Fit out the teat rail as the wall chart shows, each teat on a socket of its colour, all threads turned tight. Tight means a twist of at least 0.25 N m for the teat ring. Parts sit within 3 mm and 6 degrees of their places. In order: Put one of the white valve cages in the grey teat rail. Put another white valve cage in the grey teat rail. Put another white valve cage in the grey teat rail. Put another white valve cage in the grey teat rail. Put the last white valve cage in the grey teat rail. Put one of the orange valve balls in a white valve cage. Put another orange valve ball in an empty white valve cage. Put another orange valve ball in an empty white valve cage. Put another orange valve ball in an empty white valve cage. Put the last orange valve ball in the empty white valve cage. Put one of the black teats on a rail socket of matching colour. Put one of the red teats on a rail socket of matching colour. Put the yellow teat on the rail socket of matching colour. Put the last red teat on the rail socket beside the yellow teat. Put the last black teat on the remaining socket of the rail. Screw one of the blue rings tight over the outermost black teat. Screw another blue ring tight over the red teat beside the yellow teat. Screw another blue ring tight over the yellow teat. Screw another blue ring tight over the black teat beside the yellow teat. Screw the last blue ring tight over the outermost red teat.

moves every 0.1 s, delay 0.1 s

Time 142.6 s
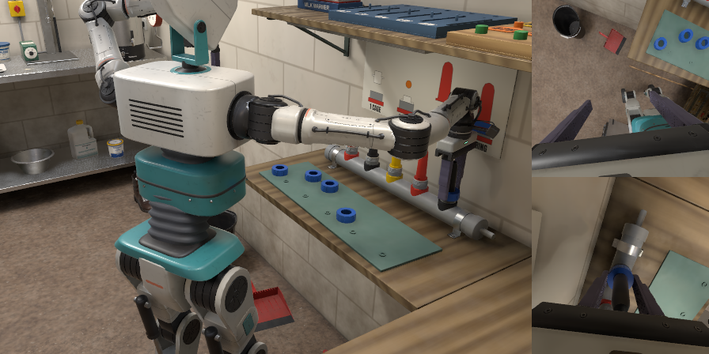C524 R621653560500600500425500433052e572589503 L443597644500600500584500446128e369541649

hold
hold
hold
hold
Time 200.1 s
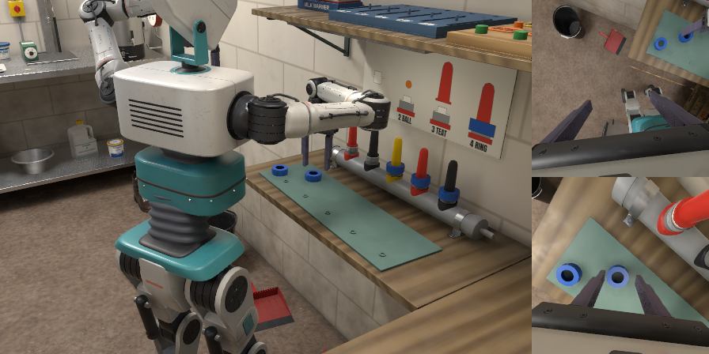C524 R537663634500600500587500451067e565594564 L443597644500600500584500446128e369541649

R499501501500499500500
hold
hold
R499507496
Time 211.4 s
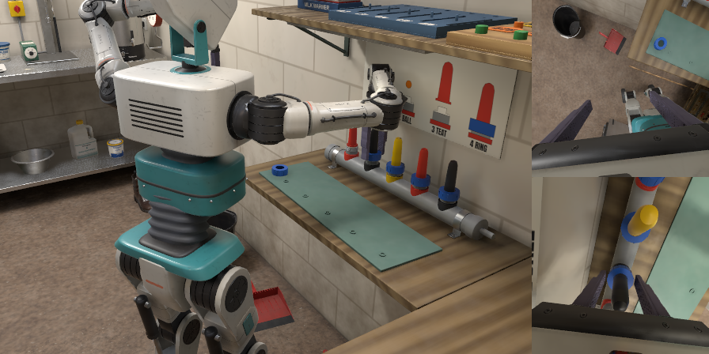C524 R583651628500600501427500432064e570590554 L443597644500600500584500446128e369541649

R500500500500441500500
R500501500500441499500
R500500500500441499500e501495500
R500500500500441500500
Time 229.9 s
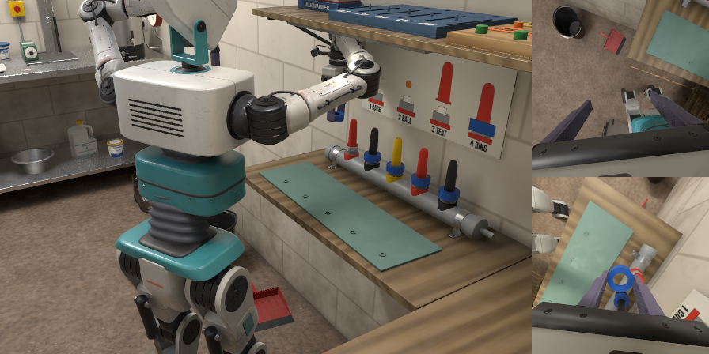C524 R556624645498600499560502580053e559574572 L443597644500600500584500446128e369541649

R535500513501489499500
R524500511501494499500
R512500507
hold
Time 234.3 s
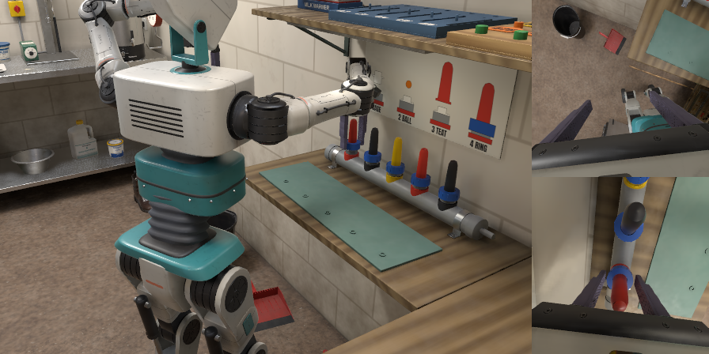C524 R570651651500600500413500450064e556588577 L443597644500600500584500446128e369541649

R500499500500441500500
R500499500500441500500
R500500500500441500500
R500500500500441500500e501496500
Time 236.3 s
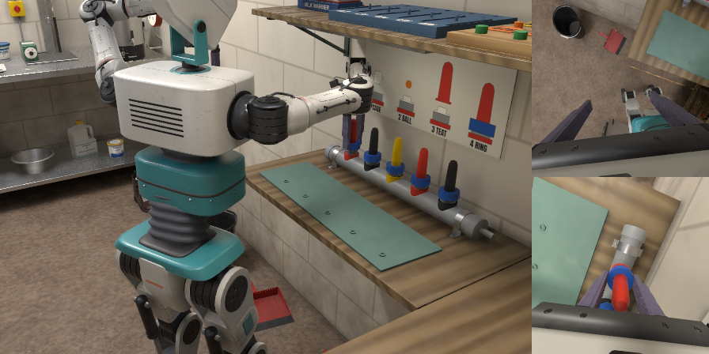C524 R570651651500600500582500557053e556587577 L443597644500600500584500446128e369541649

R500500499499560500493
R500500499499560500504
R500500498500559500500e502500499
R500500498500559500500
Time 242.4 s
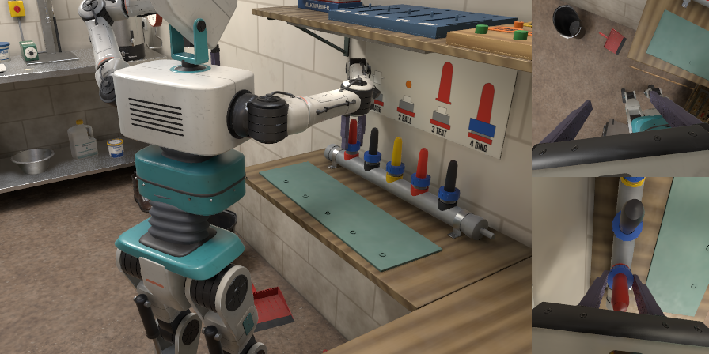C524 R570652651500600500407500462052e556588577 L443597644500600500584500446128e369540649

R500500499500511500500
R500500499500479500500
R500500500500453500500
R500501500500443500500
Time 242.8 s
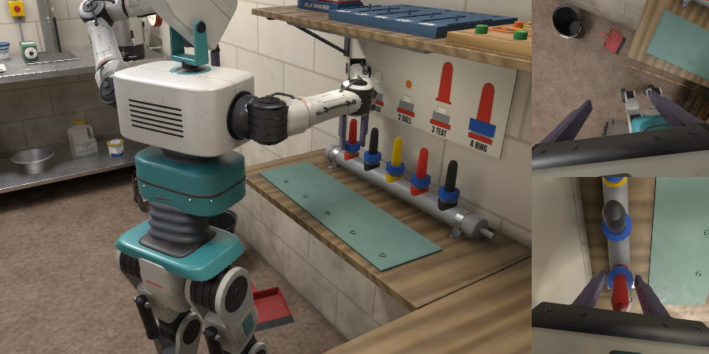C524 R570652651500600500408500460064e556588577 L443596644500600500584500446128e369541649

R499500500500441501500e500498500
R500499500500441500500
R500499500500441500500
R500500500500440500500
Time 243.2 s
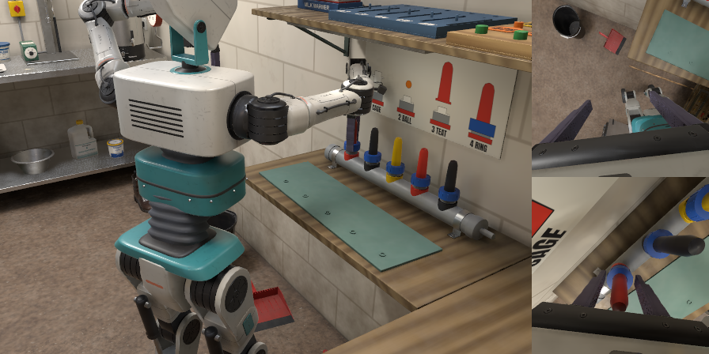C524 R570652651500600500474500404064e556587577 L443597644500600500584500446128e369541649

R500501500500440500500e500497500 Le500500500
R500500500500441500500
R500499500500441500500
R500500500500441500500
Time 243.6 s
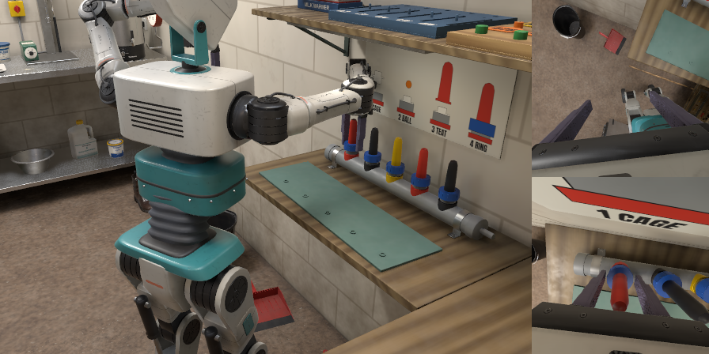C524 R570652651500600500559500420064e556587577 L443597644500600500584500446128e369541649

R500501500500441500500
R500500500500441500500e500498502
R500500500500441500500
R500500500500441500500
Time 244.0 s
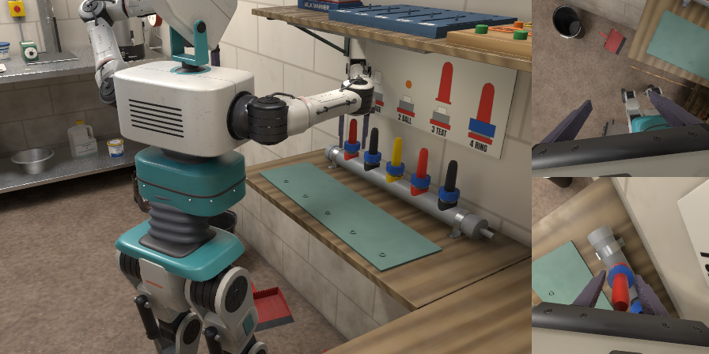C524 R570652651500600500600500496064e556587577 L443597644500600500584500446128e369541649

R500500500500441500500e500498501
R500500500500441500500
R500499501500444500483
R500500500500464500500
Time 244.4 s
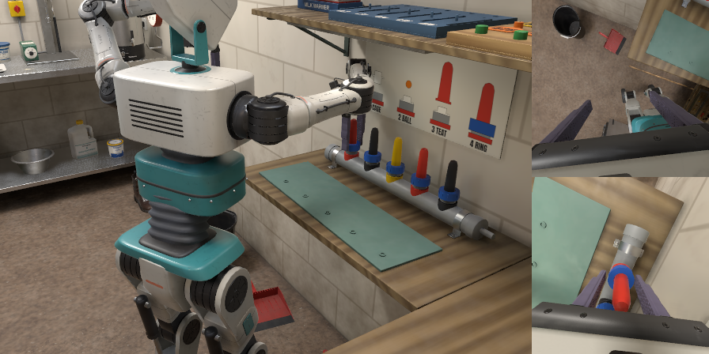C524 R570652651500600500566501575064e556587577 L443596644500600500584500446128e369541649

R500500500500489500500
R500500500500521500500
R499500499500547500500e501499500
R500500499500558500500
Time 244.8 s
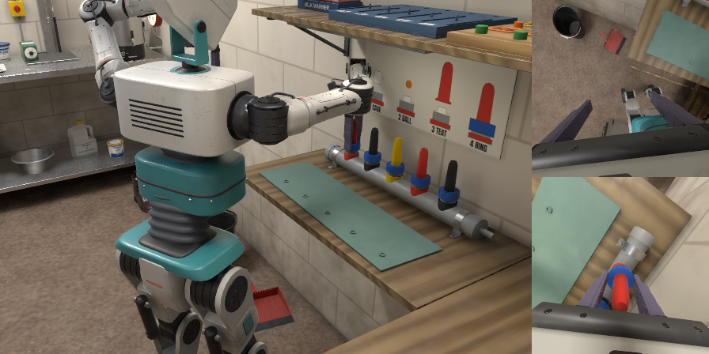C524 R570652651500600500568500574053e556587577 L443597644500600500584500446128e369541649

R500500499500559500493
R500500499500559500504e500499500 Le500500499
R500500499499559500500
R500500499499560500500
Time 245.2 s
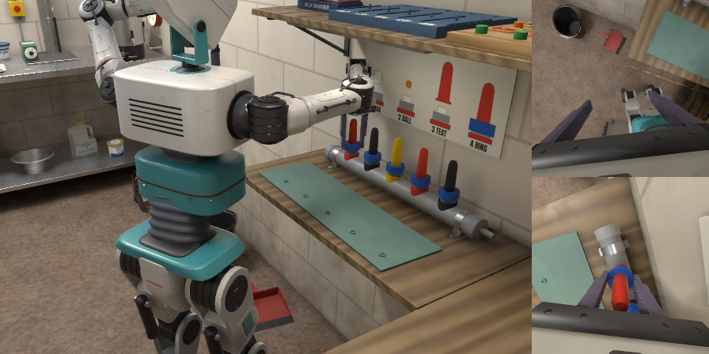C524 R570652651500600500600500494053e556587577 L443597644500600500584500446128e369541649

R500500499500560500500
R500500499500559500500e501499500
R500500499499559500500
R500500499499560500500
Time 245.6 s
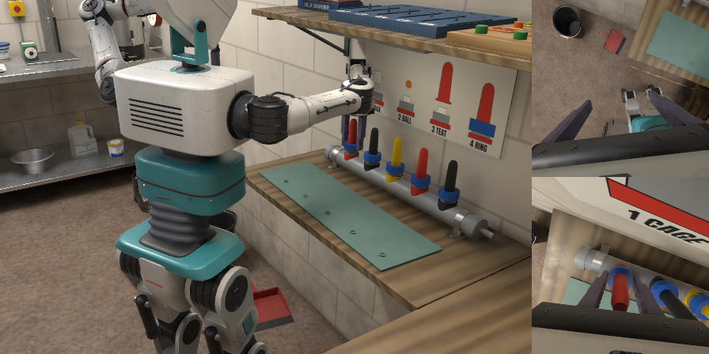C524 R570652651500600500557500418053e556587577 L443596644500600500584500446128e369540649

R500500499500560500500e501500500
R500500499500559500500
R500500499499559500500
R500500499499559500500e499499500
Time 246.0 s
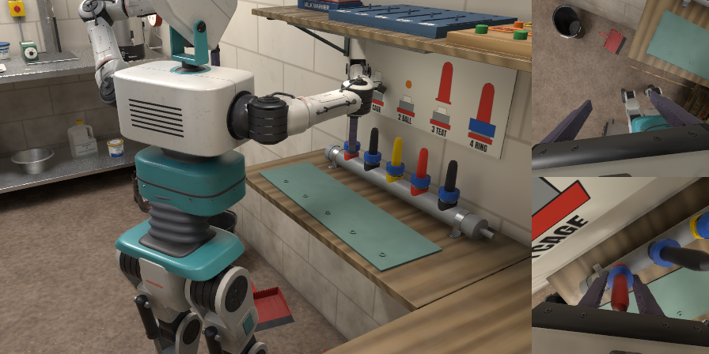C524 R570652651500600500471500404053e556588577 L443597644500600500584500446128e369541649

R500500499500560500500
R500500499500560500500
R500500499500555500511
R500500499500536500500
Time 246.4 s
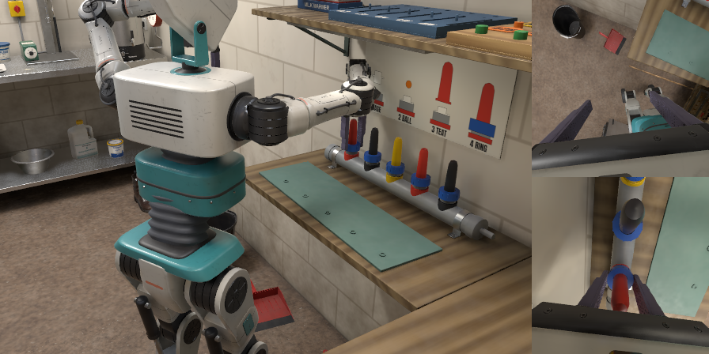C524 R570653651500600500412500453053e556588577 L443597644500600500584500446128e369541648

R500500499500515500500
R500500499500504500500
hold
hold
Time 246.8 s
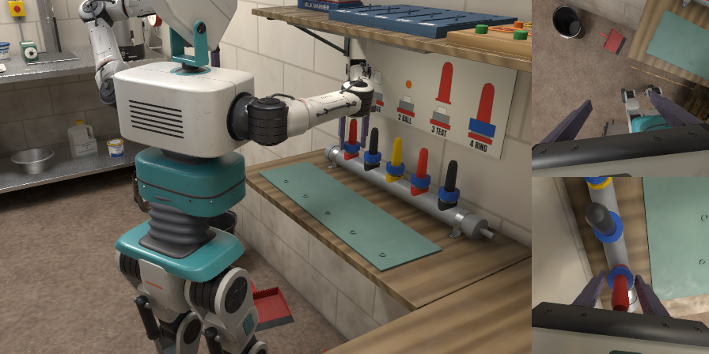C524 R570653651500600500401500485064e556589577 L443597644500600500584500446128e369541648

hold
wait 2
R500500500500477500500e500496502
R499500500500453500500
R499500500500445500500
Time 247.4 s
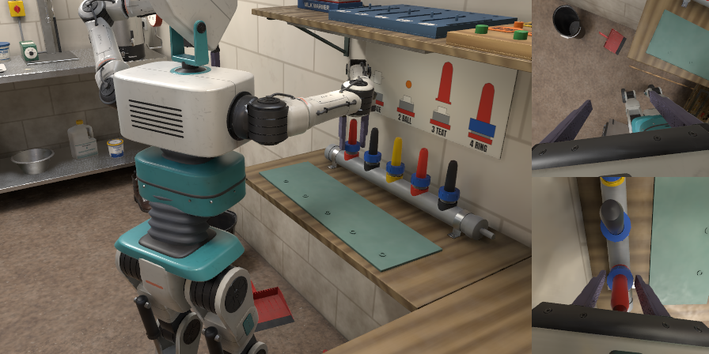C524 R570652651500600500408500461064e556588577 L443596644500600500584500446128e369541649

R500501500500444500500
R501500500500444500500e500497502
R500499500500444500500
R500499500500445500500
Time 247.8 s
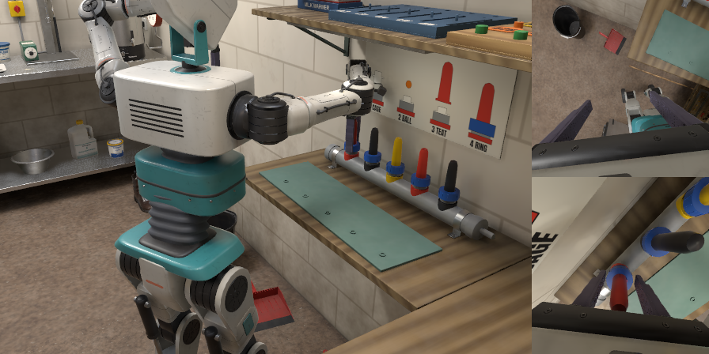C524 R570653651500600500468500405064e556588577 L443596644500600500584500446128e369541649

R500501500500445500500
R500501500500444500500
R500500500500444500500e499497501 Le500501500
R500499500500444500500
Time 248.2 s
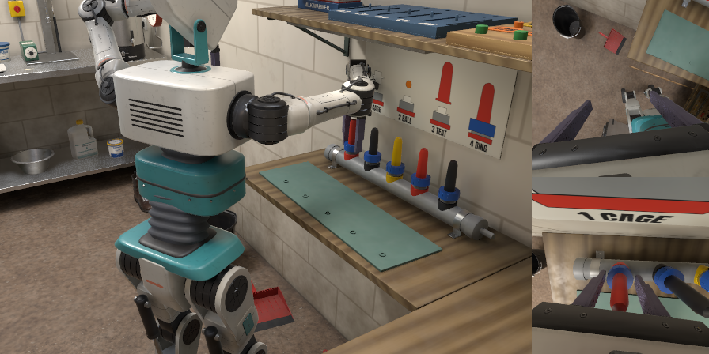C524 R570653651500600500549500413064e556588577 L443597644500600500584500446128e369541649

R500499500500444500500
R500500500500445500500
R500500500500445500500
R500500500500444500500e500497501
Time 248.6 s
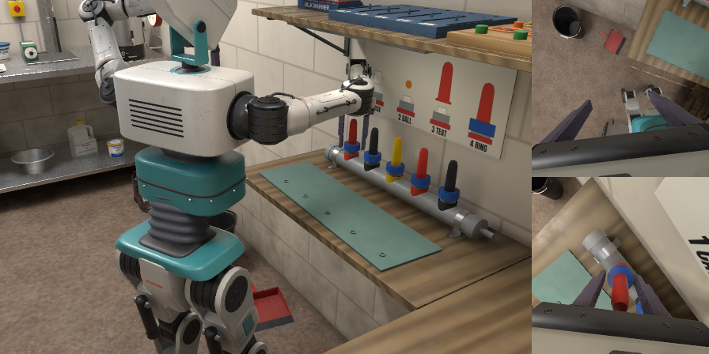C524 R570652651500600500595500469064e556587577 L443597644500600500584500446128e369541649

R500500500500444500500
R500500500500444500500
R500500500500448500479
R500500500500468500500
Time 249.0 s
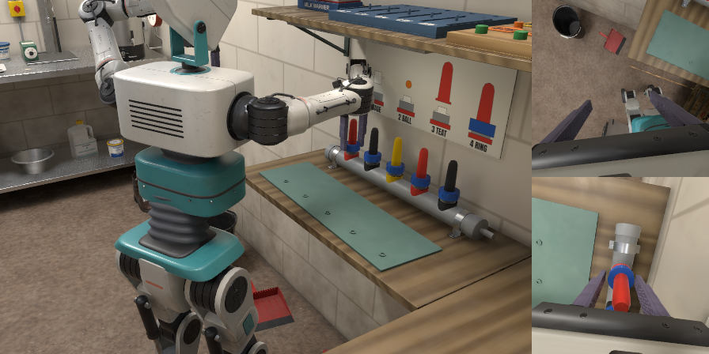C524 R570653651499600500581501559064e556587577 L443597644500600500584500446128e369541649

R500500501500489500500
R499500500
R499500500500504500500
R499500500500524500500e501496499
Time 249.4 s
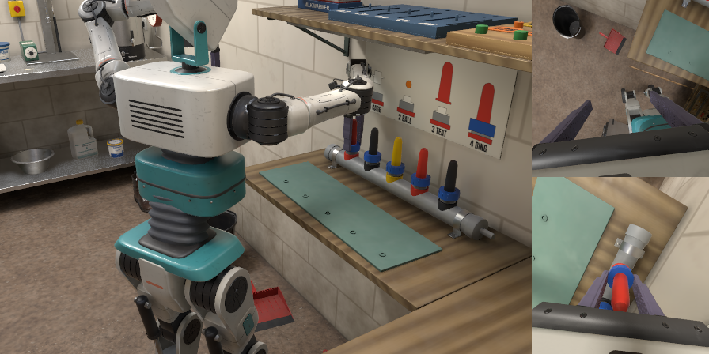C524 R570652651500600500569500573052e556587577 L443597644500600500584500446128e369541649

R499500500500546500500
R499500500500556500500
R499500500500558500500
R499500500500558500500
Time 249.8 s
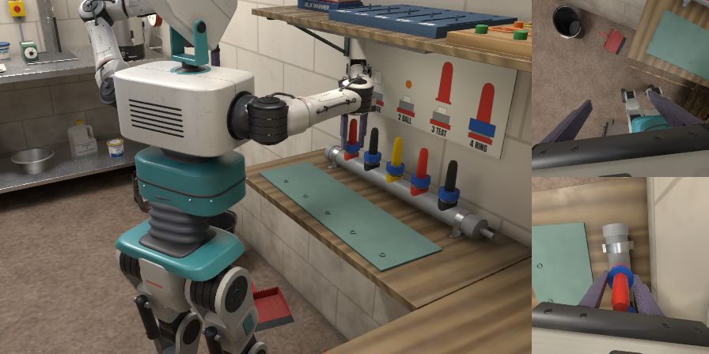C524 R570653651500600500599500514052e556587577 L443597644500600500584500446128e369541649

R500500500500558500500e501498500
R500500500500558500500
R500500500499558500500
R500500500499558500500
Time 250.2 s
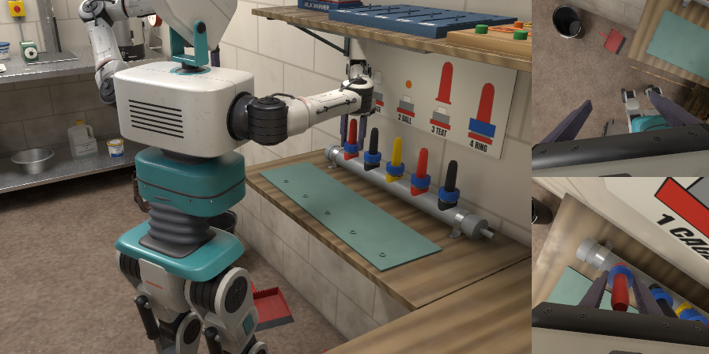C524 R570653651500600500574500432052e556587577 L443597644500600500584500446128e369541649

R500500500499558500500
R500500499499558500500e500498499
R501500499499556500500
R501500499499547500500
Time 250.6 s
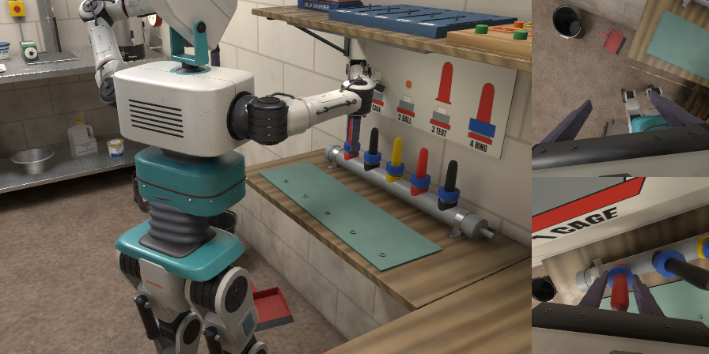C524 R569653651499600500496500400052e556588577 L443596644500600500584500446128e369541649

R500500499499536500500
R500500499499525500500
R500500499499518500500
R500500499499513500500
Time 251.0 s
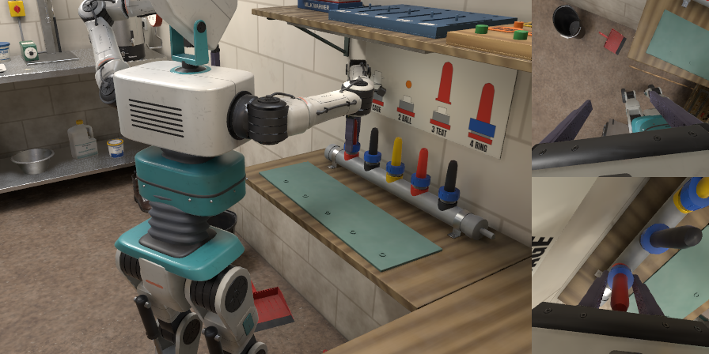C524 R570653651500600501453500412052e556588577 L443597644500600500584500446128e369541649

R500500499499510500500
hold
hold
R500500499500503501514
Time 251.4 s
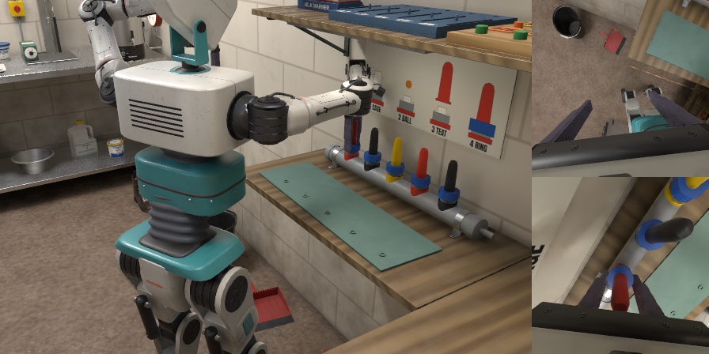C524 R570653651500600500443500418052e556588577 L443597644500600500584500446128e369541649

hold
hold
hold
hold
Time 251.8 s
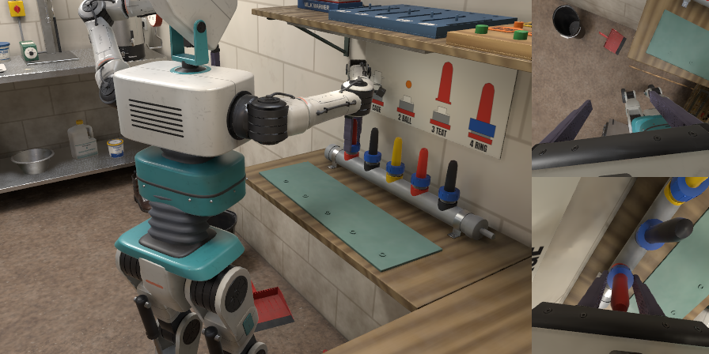C524 R570653651500600500442500419064e556588577 L443597644500600500584500446128e369541649

R500500500
R498499501
R490495507
R480490512
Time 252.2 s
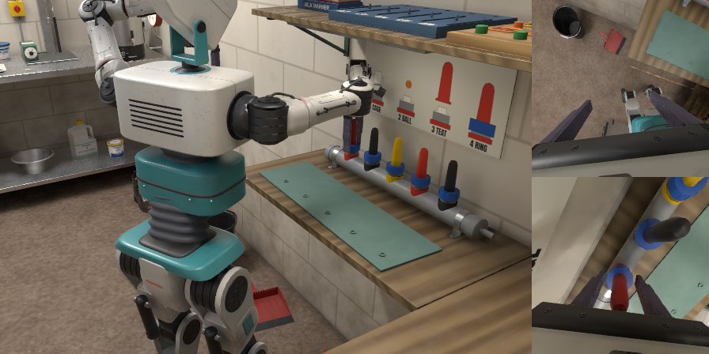C524 R569653651499600500441499419066e556588577 L443597644500600500584500446128e369541649

R472485512
R467481506e497489503 Le501500500
R472482490500498500500e510490489
R480485472500497500500e522494474
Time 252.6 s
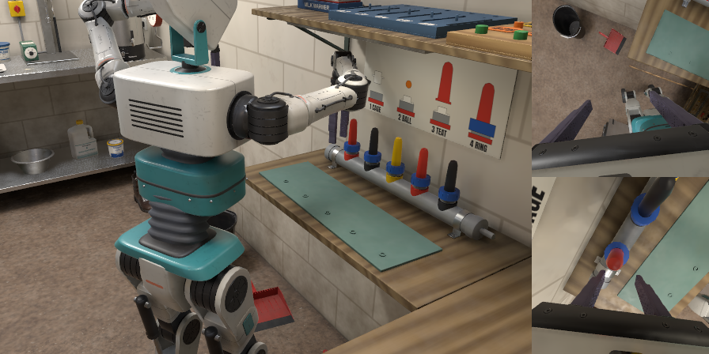C524 R558647655500600500441500419066e553585580 L443597644500600500584500446128e369541649

R485486458500497500500
R486484451500497501500
R485484448499496501500
R484485448499496501500
